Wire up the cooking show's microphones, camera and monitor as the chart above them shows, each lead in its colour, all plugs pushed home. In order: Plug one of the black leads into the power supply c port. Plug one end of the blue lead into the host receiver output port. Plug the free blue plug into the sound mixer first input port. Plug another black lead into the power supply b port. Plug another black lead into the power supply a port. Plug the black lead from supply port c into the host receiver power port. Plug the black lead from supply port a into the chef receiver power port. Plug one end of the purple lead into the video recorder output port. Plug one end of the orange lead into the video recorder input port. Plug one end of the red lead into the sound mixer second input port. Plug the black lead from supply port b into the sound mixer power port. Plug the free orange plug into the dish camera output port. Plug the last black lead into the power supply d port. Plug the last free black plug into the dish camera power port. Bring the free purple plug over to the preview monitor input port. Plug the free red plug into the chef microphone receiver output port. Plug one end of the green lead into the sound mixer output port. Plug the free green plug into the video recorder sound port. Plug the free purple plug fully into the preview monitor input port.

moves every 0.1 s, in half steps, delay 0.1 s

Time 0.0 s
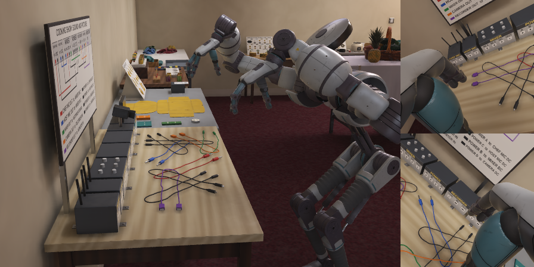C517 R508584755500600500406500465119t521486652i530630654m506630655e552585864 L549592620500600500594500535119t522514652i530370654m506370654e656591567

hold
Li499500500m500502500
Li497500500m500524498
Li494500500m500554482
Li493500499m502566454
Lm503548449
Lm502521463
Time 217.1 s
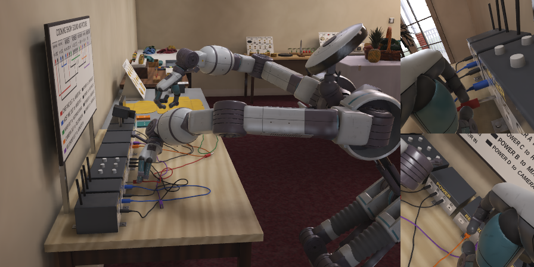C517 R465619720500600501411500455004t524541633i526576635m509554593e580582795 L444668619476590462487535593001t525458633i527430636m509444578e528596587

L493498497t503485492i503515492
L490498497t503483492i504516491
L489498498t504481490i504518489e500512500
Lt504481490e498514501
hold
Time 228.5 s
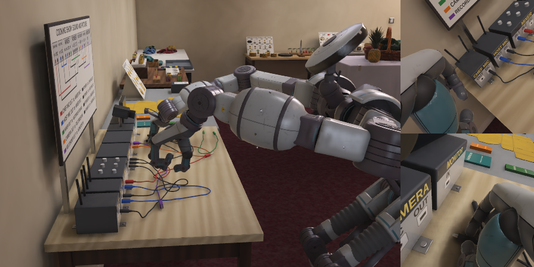C517 R436677768465594497491500600001t525541633i527570636m509555593e561597784 L481619530500600500596500471008t524462633i526421636m509446593e608582475

Rt501509495i502490494m500500497
Rt502517491i503484489m500499496
R500498500t502518490i503483489
R500490500t502520490i503482489m500500496
R500478500t502518491i503483490m500500496
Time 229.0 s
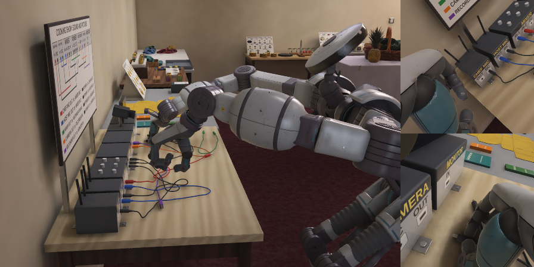C517 R437677768465594497491500600000t525543632i528568635m509554589e561597784 L481619530500600500596500471008t524462633i526421636m509446593e608582475

R500468500t501514494i502487493m500500496
R500458500t501510496i502490495m500500496
R500452500t501508496i501492496m500500496
R500460500t501509496m500500496
R500480500m500500496
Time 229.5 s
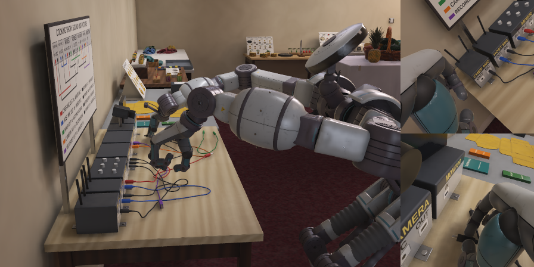C517 R437668768465594497491500600000t524543633i528568635m509554583e562594785 L481619530500600500596500471008t524462633i526421636m509446593e608582475

hold
Rm500501498
hold
R500494490
R503482473497502500500
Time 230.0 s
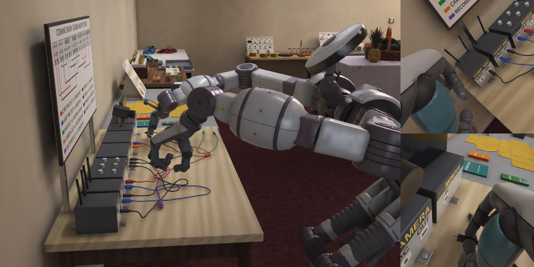C517 R437666768465594497491500600000t524543633i527568635m509555579e562593785 L481619530500600500596500471008t524462633i526421636m509446593e608582475

R504464450
R507450431496500501500e485476486
R508444415496500501500t502510495i502491495m500501500e481472481
R511446406494500499500t502512494i502489494e478474476
R509456400494500499500t503514493i503487493e476476473
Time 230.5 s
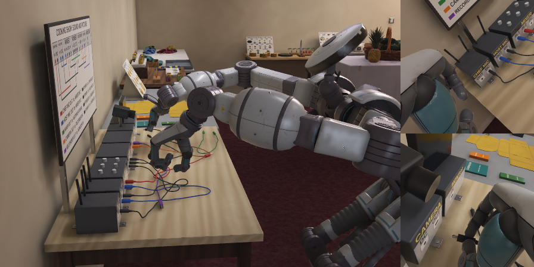C517 R438656755465593495492503600000t524543633i527568635m509555579e560589782 L481619530500600500596500471008t524462633i526421636m509446593e608583475

R508468395493500500500t503516492i503486492
R510480391493500500500t503518490i502484490
R512488390492500499500t502516491i498485491
R512494390t503518490i503484489
R510498391494500499500t503519489i503482488e463488455
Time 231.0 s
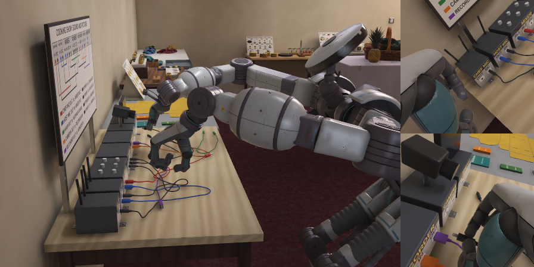C517 R440648727464593489492508599000t525544633i528568636m509556579e553585775 L481619530500600500596500471008t524462633i526421636m509446593e608583475

R509500387493500500500t503516492i502485491m500500499
R511500389493500500500t502512494i502489493
R511500389493500500500t502508496i501492495
R509500390493500500500
R512500390493500500500e462496444
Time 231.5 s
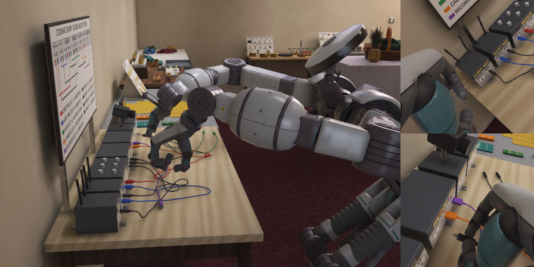C517 R443648699463592485492514599000t525543633i527568636m509556578e542584762 L481619530500600500596500471008t524462633i526421636m509446593e608583475

R512502390493498500500t501509496e462492441
R511500389493498500500
R511502389493500500500
R510508391493500500500
R511518393493500500500
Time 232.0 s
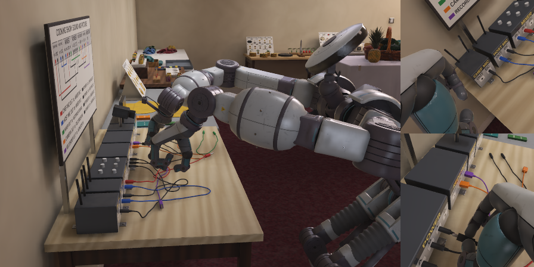C517 R446648670463590479492519598000t525543633i527568636m509556578e532584746 L481619530500600500596500471008t524462633i526421636m509446593e608583475

R510530394493500500500e469512431
R509538397491500501500
R511544406493500500500
R510546416493500500500
R506538434
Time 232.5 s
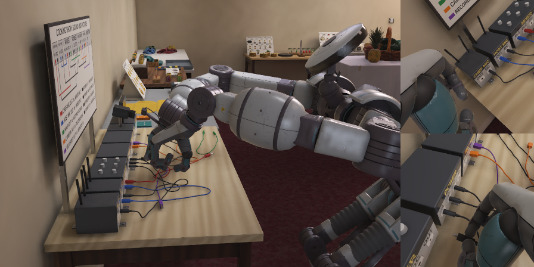C517 R448656643463589474492525596000t525543633i527568636m509556578e524588728 L481619530500600500596500471008t524462633i526421636m509446593e608583475

R505530452
R502516472498500501500
R502508489
hold
R501500502
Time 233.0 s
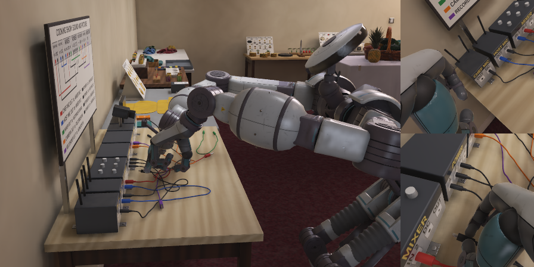C517 R449663631462588472492527596000t525543633i527568636m509556578e521592719 L481619530500600500596500471008t524462633i526421636m509446593e608583475

hold
hold
hold
hold
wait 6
R487508499501500494500
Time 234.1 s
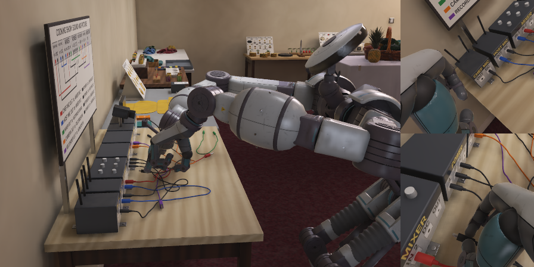C517 R449663631462588472492528596000t525543633i527568636m509556578e522592719 L481619530500600500596500471008t524462633i526421636m509446593e608583475

R472516498501498487500
R462522498501498484500
R462522498501498484500
R466518497500498490500i502491495m500500501
R473514497501500494500
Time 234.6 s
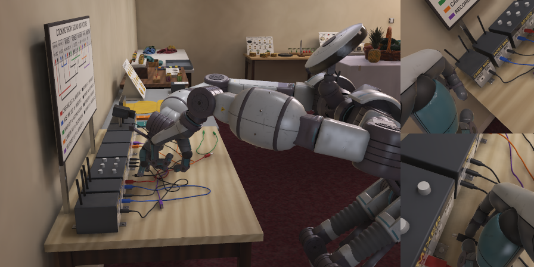C517 R442667631473592472494528596000t525543633i527568636m509556578e520595714 L481619530500600500596500471008t524462633i526421636m509446593e608583475

R484508499
hold
hold
hold
hold
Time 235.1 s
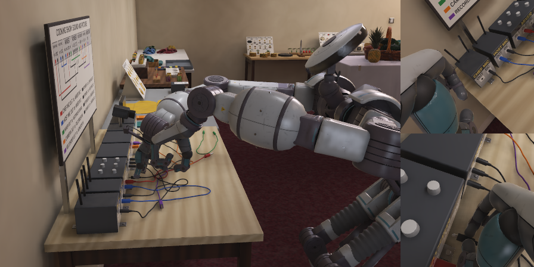C517 R440669631474592472495527596000t525543633i528568636m509556579e520596711 L481619530500600500596500471008t524462633i526421636m509446593e608583475

hold
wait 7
R493498497
R488496494500502500500
R488496494
R490500497
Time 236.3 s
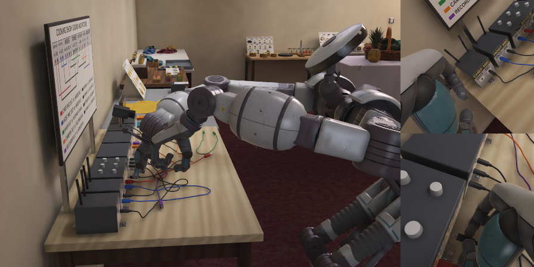C517 R438668631474592472495527596000t525543633i528568636m509556579e519596710 L481619530500600500596500471008t524462633i526421636m509446593e608583475

hold
R497504502
R497506502t502508496
R497506502t502509496
hold
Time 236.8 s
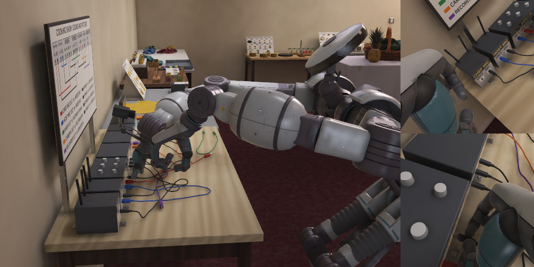C517 R437669630473592472495528596000t524543633i528568636m509556579e519597709 L481618530500600500596500471008t524462633i526421636m509446593e608583475

R496500501t503512495i502488493
R496500501499502498500t503514494i502487492
R494500499t504516492i503485490
R493500500500504500500t504518491i504483489
R492502499500506500500t504519490i504481488
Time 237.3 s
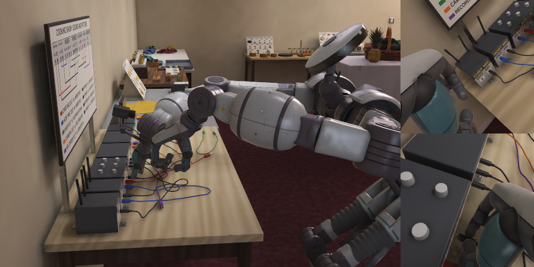C517 R437669630474592472496528596000t524544633i527568636m509556579e519597708 L481618530500600500596500471008t524462633i526421636m509446593e608583475

R490502500500508500500
R490502500500506500500
R488500501500504500500i504481487
R488502501500504500500
R487502502
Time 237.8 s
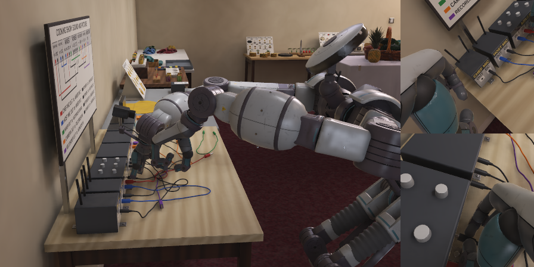C517 R436669630472592473500528596000t523544632i527569636m509556579e519597707 L481618530500600500596500471008t524462633i526421636m509446593e608583475

R486502501
hold
R486502501t504518491
R484502502
R483502500
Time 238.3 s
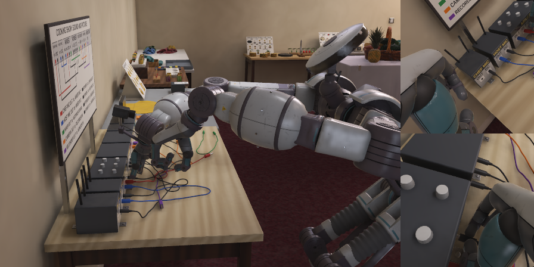C517 R435669630471592474501528596000t522544632i527569636m509556579e519597706 L481618530500600500596500471008t524462633i526421636m509446593e608583475

hold
R486502501
R486502501
hold
hold
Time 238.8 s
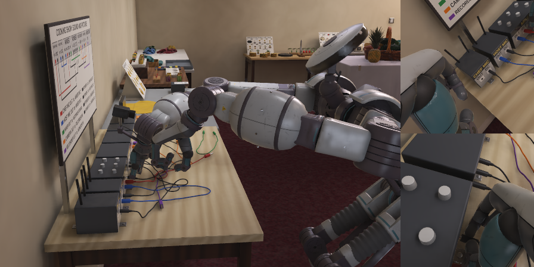C517 R435669630471592474501528596000t519545632i527569636m509556579e519598705 L481618530500600500596500471008t524462633i526421636m509446593e608583475

hold
R486498501500500497500
R486496501
R485498496
R486502495499502498500
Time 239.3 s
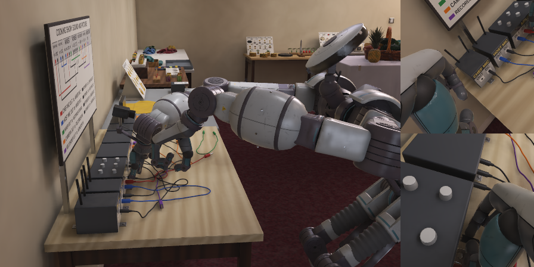C517 R434669630472592474501528596000t519545632i527569636m509556579e519597705 L481618530500600500596500471008t524462633i526421636m509446593e608583475

R486506498
R484508502
R484504505
R484502505 L494504499
R484500502
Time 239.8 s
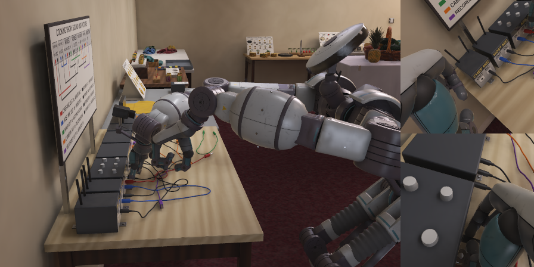C517 R434669630472592474502528596000t518545632i527569636m509556579e519598704 L482618530500600500596500471008t524462633i526421636m509446593e608583475

R484500499
R483500497
hold
hold
R484502499
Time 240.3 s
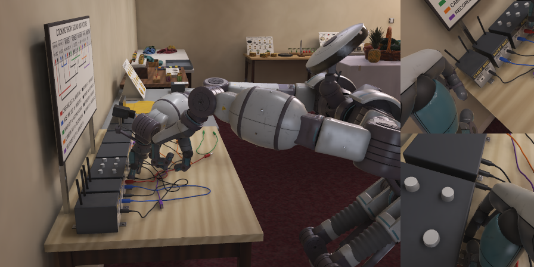C517 R434669630473592474502528596000t518545632i527569636m509556579e519598704 L481618531500600500596500471008t524462633i526421636m509446593e608583475

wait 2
R496500501501492504500
R504500499500486507500
R506500498
hold
R503500498500498500500
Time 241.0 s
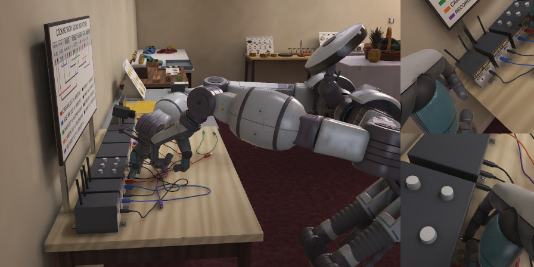C517 R434669630471591472496528596000t520545632i527569636m509556579e519597708 L481619531500600500596500471008t524462633i526421636m509446593e608583475

hold
hold
Rt505514493i503485491
Rt502505498i501495497
Rt500499500i501500500
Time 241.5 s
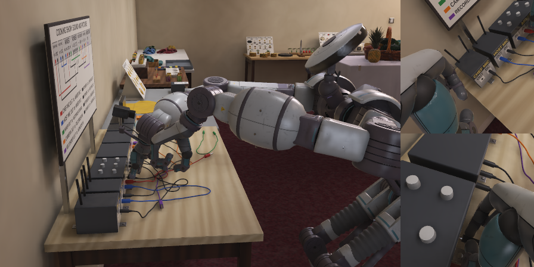C517 R434669630471591472495528596000t520544632i527569636m509556579e519597708 L481619530500600500596500471008t524462633i526421636m509446593e608583475

Ri500501500
Rt500499500
Rt500499500i500501500
Rt500496500i500503500
Rt501494500i499507499m500499504
Rt503495501i499507499m500500507
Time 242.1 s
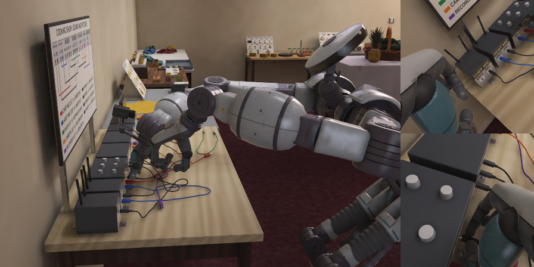C517 R434669630471591472495528596001t520542632i528572636m509556579e519597708 L481619530500600500596500471008t524462633i526421636m509446593e608583475

Rt503499501i499504499m500500507
Rt502502501i499500500m500500507
R498500501i500498500m500499506
Rt501502500m500499506
R506502501
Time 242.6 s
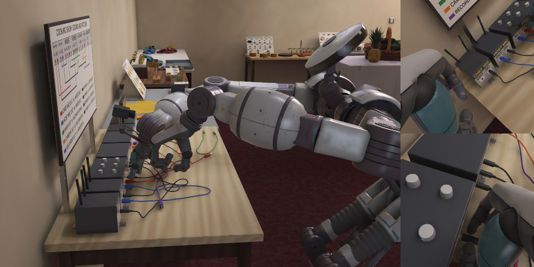C517 R434669630471591472495528596006t523540633i526577636m509555589e519597708 L481619530500600500596500471008t524462633i526421636m509446593e608583475

R514504502
R517504503
R514504502
hold
R503502500
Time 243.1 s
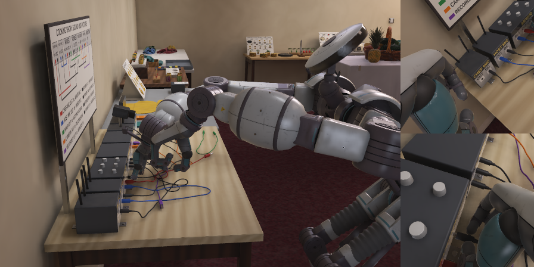C517 R437669630471591472495528596004t524540633i526576635m509554593e519597710 L481618530500600500596500471008t524462633i526421636m509446593e608583475

hold
hold
hold
Rt500501500i500498500
Rt500504500i500495500
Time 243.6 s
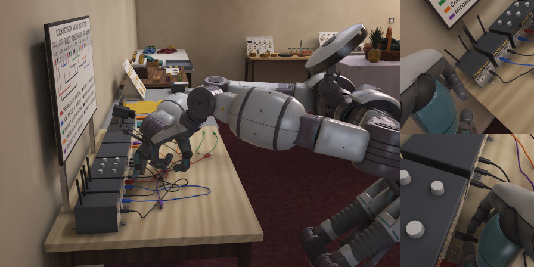C517 R438670630471591472495528596004t524540633i526576635m509554593e519597710 L481619530500600500596500471008t524462633i526421636m509446593e608583475

hold
Rt500504500i501495500
Rt501503498i501496498
Rt501510494i502489493m500500497
Rt503517490i504483489m500499496
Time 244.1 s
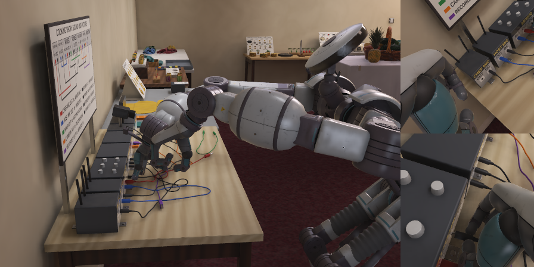C517 R438670630471591472495528596000t524543633i527572636m509554593e519597710 L481619530500600500596500471008t524462633i526421636m509446593e608583475

Rt503518490i504483489
Rt503518491i504482490m500500496
Rm500500496
Rm500500496
Rm500500496
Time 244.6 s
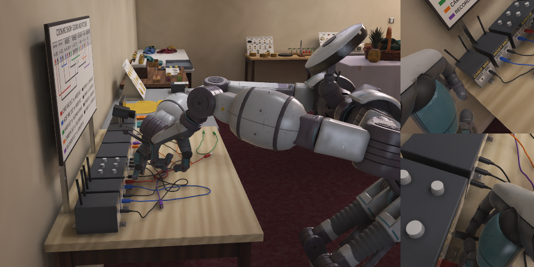C517 R438670631471591472495528596000t524545632i527570634m509554586e519597710 L481619530500600500596500471008t524462633i526421636m509446593e608583475

hold
R500498500t503518491m500500496
R500492500
R499486498
R498488497500502500500m500501498
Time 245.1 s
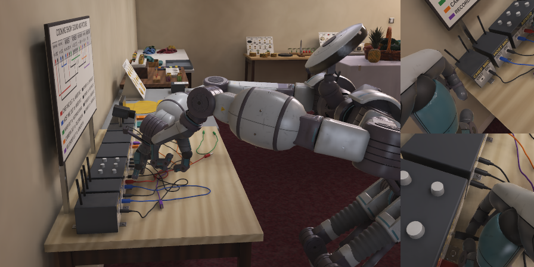C517 R438669631471591472495528596000t524545632i527571635m509554581e519597710 L481619530500600500596500471008t524462633i526421636m509446593e608583475

R496494498500506500500
R493498497500508500500
R490498497501506502500
R490498497501506502500
R489498498
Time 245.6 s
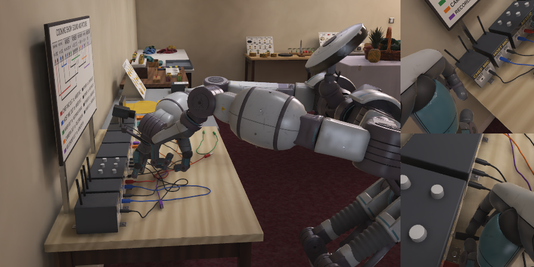C517 R437668630470592474500528596000t523545632i527571635m509555579e519597708 L481618530500600500596500471008t524462633i526421636m509446593e608583475

R488500497500502500500
R486500498
R486496498
R486496498500500500500
R488498494
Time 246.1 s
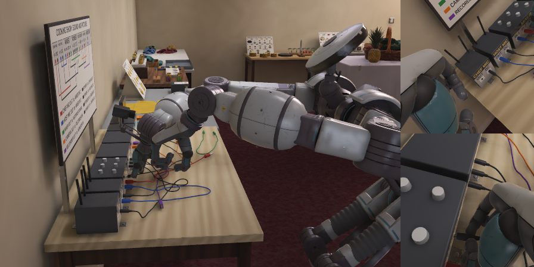C517 R436668630469592474502528596000t521546632i527571635m509555579e519597707 L481618531500600500596500471008t524462633i526421636m509446593e608583475

R490504493
R486508495
R487508499
R487504502
R485502503
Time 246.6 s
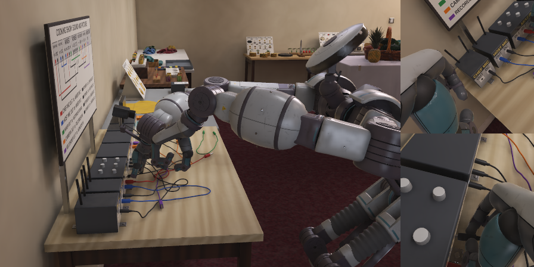C517 R436668630469591474502528596000t520546631i527571635m509555579e519597707 L481618531500600500596500471008t524462633i526421636m509446593e608583475

R484500499
R485500493
R485500493
hold
hold
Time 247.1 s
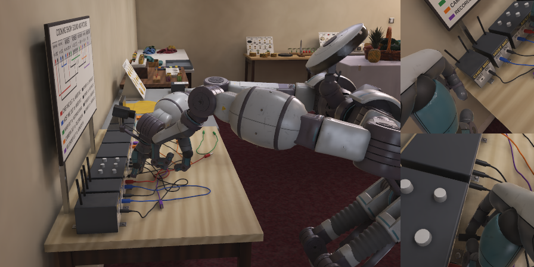C517 R436668630469591474502528596000t519547631i527571635m509555579e519597706 L481618531500600500596500471008t524462633i526421636m509446593e608583475

hold
Rt506514494i503484491m500501500
Rt502506498i501493497
R488504497t500499500i499500500m500499500
Rm500499500
Rt501499500i499501500
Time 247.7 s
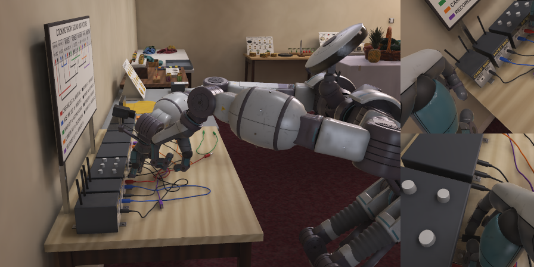C517 R434668630469591474502528596000t519546631i528572635m509555579e519597706 L481618530500600500596500471008t524462633i526421636m509446593e608583475

Rt500499500i499501500
Rt500497500i499502500
Ri499503500
Rt500499500
Rt501500500m500500502
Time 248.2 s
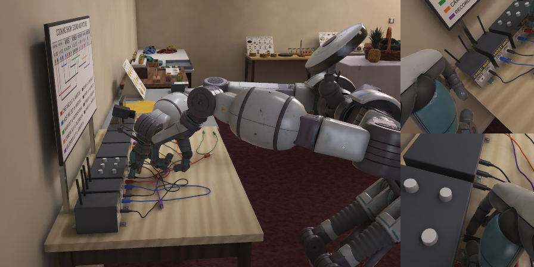C517 R434668630469592474502528596001t519543631i527575635m509555579e519597705 L481619530500600500596500471008t524462633i526421636m509446593e608583475

Rt503499501m500500507
R506498501t504498502m500499510
R511496502m500499509e501488504
R517502503t502499501m500500506
R517512503m500501504
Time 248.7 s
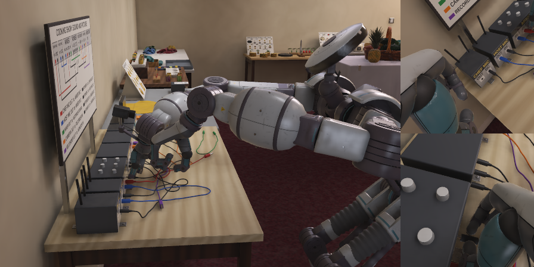C517 R435668630469592474502528596003t523541633i526576635m509553589e519596706 L481619530500600500596500471008t524462633i526421636m509446593e608582475

R514516502t501499500
hold
R500500500
hold
Rt500501500i500499500
Rt500505500i500495500
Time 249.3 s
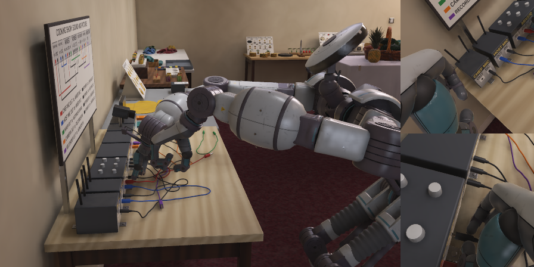C517 R437670630469592474502528596004t524541633i526576635m509554592e519597708 L481619530500600500596500471008t524462633i526421636m509446593e608582475

hold
Ri501495500
Rt501504498i501495497m500500499
Rt502511494i503488493m500500496
Rt503518489i504482488
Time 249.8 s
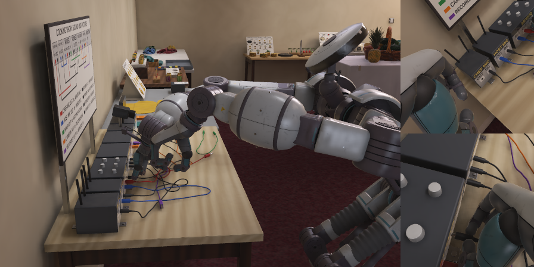C517 R438670630469592474502528596000t524544633i527572636m509554592e519597708 L481619530500600500596500471008t524462633i526421636m509446593e608582475

Rt503518490m500500496
Rt503518491i503482490m500500496
Rm500500496
Rm500500496
Rm500500496
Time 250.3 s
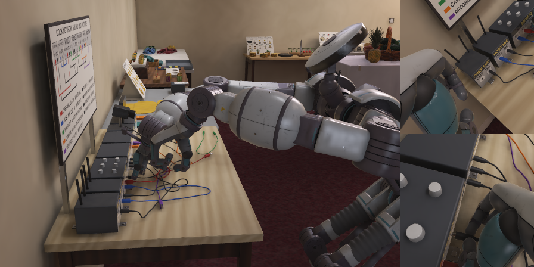C517 R438670630469592474502528596000t524546632i528571635m509555585e519597708 L481619530500600500596500471008t524462633i526421636m509446593e608582475

R498494501
R498488501501502502500i503482489m500500496
R497488500
R494494499
Rt504518490m500501499
